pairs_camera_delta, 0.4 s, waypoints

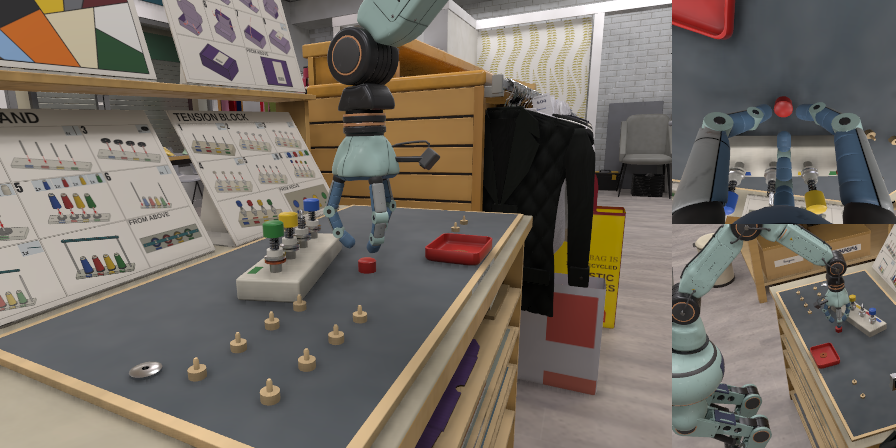R 45 21 662, 3 98 20, -68 17 -72, 33, tips 0 -24 147, 21 12 147, -21 12 146. Base. Camera 221, -4 -98 -21

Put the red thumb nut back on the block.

position x=+1 y=+25 z=+7 rotation rx=+0.3 ry=+0.1 rz=-0.4 grip=-9 thumb thumb_x=+0 thumb_y=+5 thumb_z=+0 index index_x=-5 index_y=-3 index_z=+0 middle middle_x=+4 middle_y=-2 middle_z=+0 | base forward=+0 left=+0 turn_left=+0.0
